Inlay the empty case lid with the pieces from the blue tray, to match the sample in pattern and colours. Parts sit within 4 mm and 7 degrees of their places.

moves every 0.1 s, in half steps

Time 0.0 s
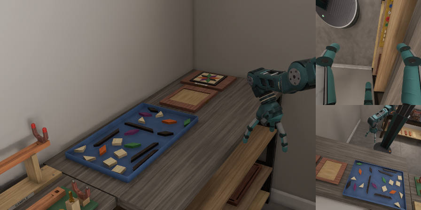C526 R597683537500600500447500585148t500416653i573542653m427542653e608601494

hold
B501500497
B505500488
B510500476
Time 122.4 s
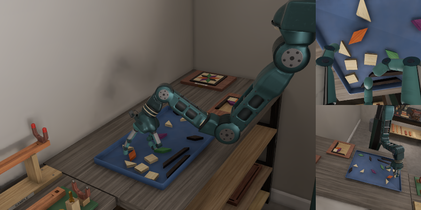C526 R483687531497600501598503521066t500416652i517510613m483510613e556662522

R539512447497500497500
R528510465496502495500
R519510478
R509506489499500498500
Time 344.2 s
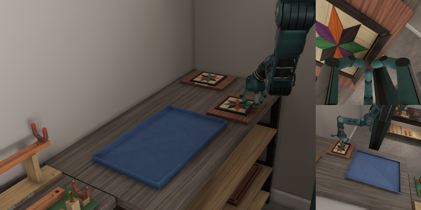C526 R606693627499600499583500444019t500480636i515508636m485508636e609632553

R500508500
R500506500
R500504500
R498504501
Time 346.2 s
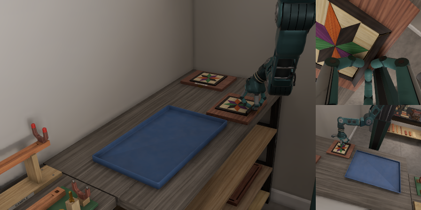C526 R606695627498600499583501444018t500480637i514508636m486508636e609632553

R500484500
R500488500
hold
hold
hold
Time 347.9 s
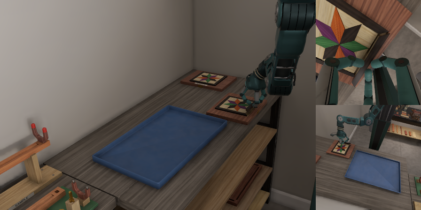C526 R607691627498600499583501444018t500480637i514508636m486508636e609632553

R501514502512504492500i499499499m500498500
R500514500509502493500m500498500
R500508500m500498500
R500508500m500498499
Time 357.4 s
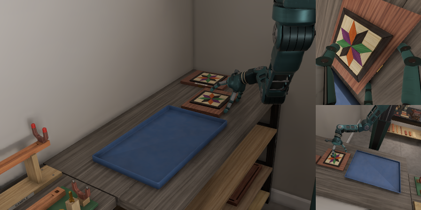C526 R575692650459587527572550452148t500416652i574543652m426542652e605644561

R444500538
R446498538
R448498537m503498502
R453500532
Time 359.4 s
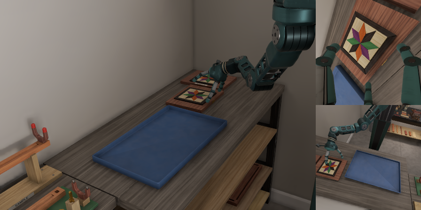C526 R554682660458587527574550455148t500416652i573542653m427542652e596635572

R450492462501484498500
R439494446501480498500
R429496433499476496500
R425498417498472494500
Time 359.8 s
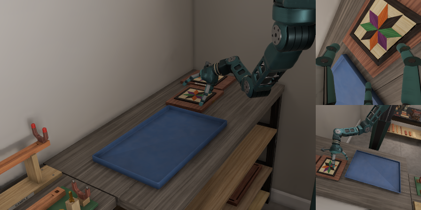C526 R541681648456588521581548467148t500416652i573542653m427542652e592639566

R424500405498470492500
R430502397495470491500
R435502394495470491500
R444504389495470491500
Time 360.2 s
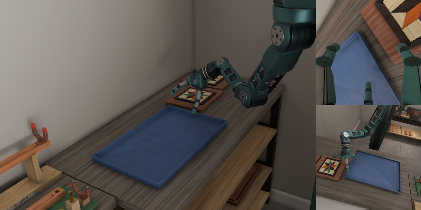C526 R526681626459591509590542485148t500416652i573542653m427542652e586645557

R453506384495470489500
R463506382494470487500
R470508380496472485500
R482508376495474483500
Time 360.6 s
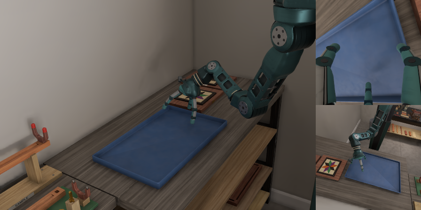C526 R519683603467594500594533502148t500416652i573542653m427542652e583650546

R492508376495474483500
R503506377495474483500
R511506376495476481500
R522506380496476478500
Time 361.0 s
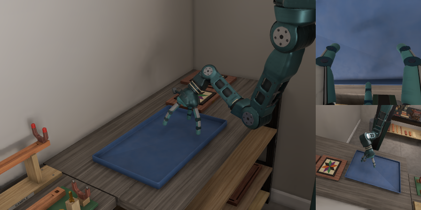C526 R520684573482598492596519520148t500416652i573542653m427542652e584655534

R533506381496478478500
R543504386496480478500
R551504392497482476500
R554502404498484478500
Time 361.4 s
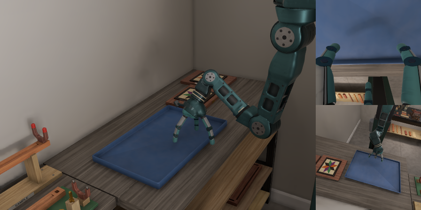C526 R530685549501599490594503534148t500416652i573542653m427542652e589658523

R554502418498486480500
R549502438497490482500
R541502453498492484500
R530502467497494490500
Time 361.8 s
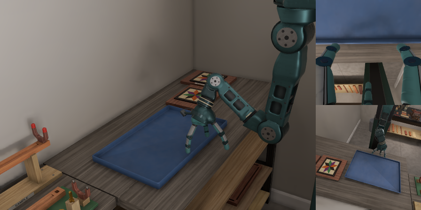C526 R540686537513599490591492541148t500416652i573542653m427542652e595659516

R519502480498496494500
R510502491499498496500
R503502497
hold
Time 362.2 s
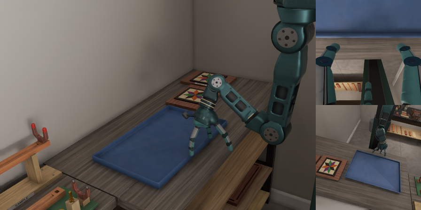C526 R542686535515598489590491542148t500416652i573542653m427542652e596659514

hold
hold
R498512501
R498526501
R500532500
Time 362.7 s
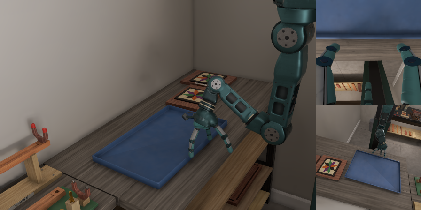C526 R542688535515598489590491542148t500416652i573542653m427542652e597659514

R500532500
R500522500
R498512501
R491504505
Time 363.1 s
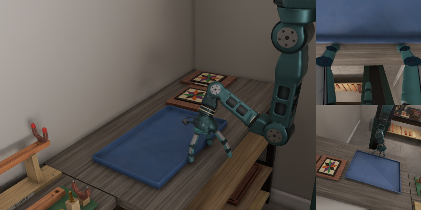C526 R542694535515598489590491542148t500416652i573542653m427542652e599659513

R481502507
R468500513
R455500519
R441498525i501501499
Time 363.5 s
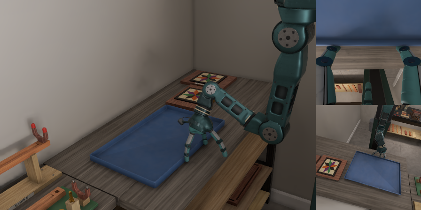C526 R537694537515598489590491542148t500417653i572541653m427542652e594659516

R431500528500500500500i502501499
R427500529
R431498528i503502499
R441498525
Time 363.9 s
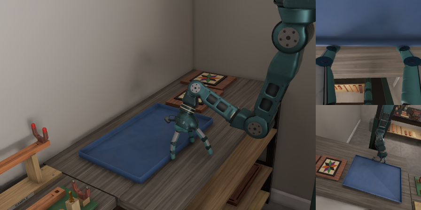C526 R523694543516598489591490541148t500416653i572542653m427542652e582657523

R452498520i503502499
R464500514
R478498510t500499500i502501499
R491498505
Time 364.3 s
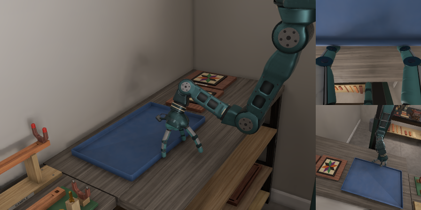C526 R516694546516598489591490541148t500416653i573542653m427542652e576655527

R500494500
R501480498t500499499
R501468498i500500499
R502466499i499499500
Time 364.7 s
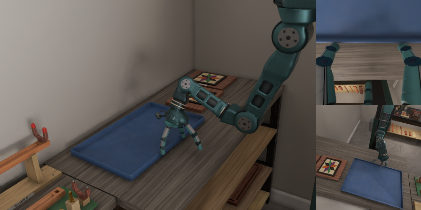C526 R515690546515598489591491541148t500415652i574543652m427542652e575654527

R502472499
R502482499t500501501
hold
hold
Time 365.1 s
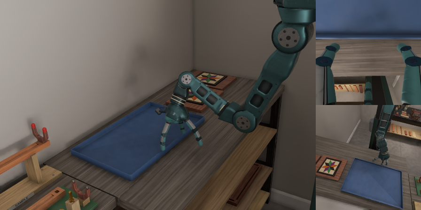C526 R516686546515598489590491542148t500416653i573542652m427542652e574654528

hold
R502488499500506500500
R504472501502512501500
R510456499502522501500
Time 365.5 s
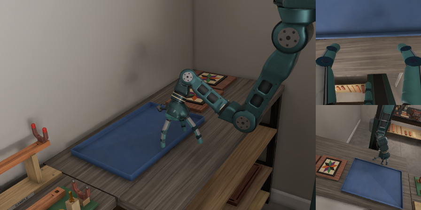C526 R516683546514598489592491538148t500416653i573542652m427542652e574654528

R516448498502530501500
R523448492500532500500
R526456489498532499500
R524468489498526499500
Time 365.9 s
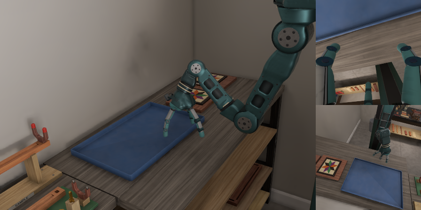C526 R521672544511598486599491514148t500416653i573542652m427542652e576654527

R518482491498518499500
R509492493498508499500
hold
hold
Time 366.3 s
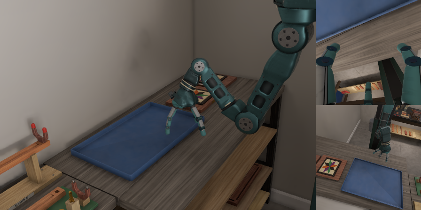C526 R522670543510598484599491508148t500416653i573542652m427542652e577655527

hold
hold
hold
hold
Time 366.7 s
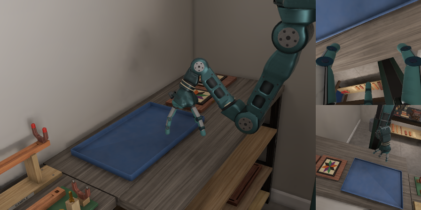C526 R522670543510598484599491508148t500416653i573542652m427542652e576655527

hold
hold
hold
hold
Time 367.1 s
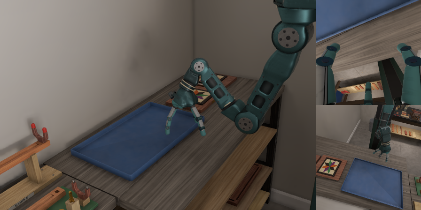C526 R522670543510598484599491508148t500416653i573542652m427542652e576655527

done
